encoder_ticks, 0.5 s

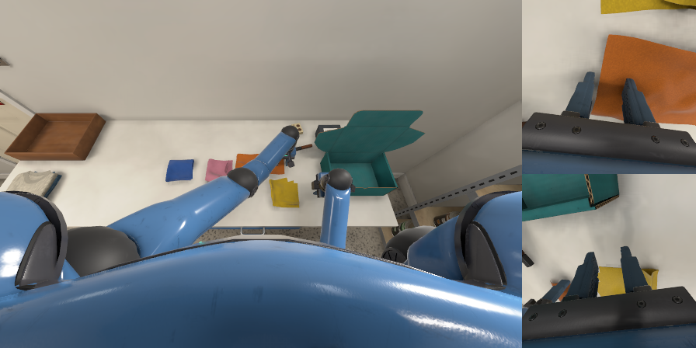R joints 8 -14 128 2 -99 -97, 391 -249 81, 27 0 -96, -96 0 -27, 34. L joints -35 43 38 -2 -83 35, 560 -110 17, 0 4 -100, 0 100 4, 40. Torso joints 716. Base. Head 0 63. Camera 94 0 801, 46 0 -89, 0 -100 0
2135,1888,3510,2073,922,942,34,1652,2542,2485,2029,1101,2445,40,716,0,0,2048,2048,2764

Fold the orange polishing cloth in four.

2136,1889,3508,2074,922,941,34,1652,2551,2453,2029,1125,2446,40,715,0,0,2048,2048,2764
